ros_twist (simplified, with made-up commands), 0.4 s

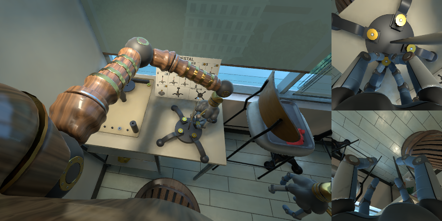R 304 -500 933, 0 0 -100, 0 100 0, 80, tips 0 -50 179, 50 0 179, 0 50 179, -50 0 179. L 559 -41 931, -20 22 -96, -27 92 27, 22, tips 0 20 179, 22 0 179, 0 -21 178, -19 0 177. Base. Camera 103 17 1702, 52 17 -84, 31 -95 0

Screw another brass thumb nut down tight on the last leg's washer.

right_twist: {linear: {x: 0.000, y: 0.000, z: 0.000}, angular: {x: 0.00, y: 0.00, z: 0.00}}
right_gripper: {position: 0.079}
right_thumb: {thumb_x: 0.000, thumb_y: 0.000, thumb_z: 0.000}
right_index: {index_x: 0.000, index_y: 0.000, index_z: 0.000}
right_middle: {middle_x: 0.000, middle_y: 0.000, middle_z: 0.000}
right_ring: {ring_x: 0.000, ring_y: 0.000, ring_z: 0.000}
left_twist: {linear: {x: -0.001, y: -0.002, z: -0.001}, angular: {x: 0.00, y: 0.00, z: 0.00}}
left_gripper: {position: 0.028}
left_thumb: {thumb_x: 0.000, thumb_y: 0.032, thumb_z: 0.012}
left_index: {index_x: 0.041, index_y: -0.008, index_z: 0.021}
left_middle: {middle_x: -0.008, middle_y: -0.039, middle_z: 0.016}
left_ring: {ring_x: -0.035, ring_y: 0.002, ring_z: 0.014}
cmd_vel: {linear: {x: 0.000, y: 0.000}, angular: {z: 0.000}}
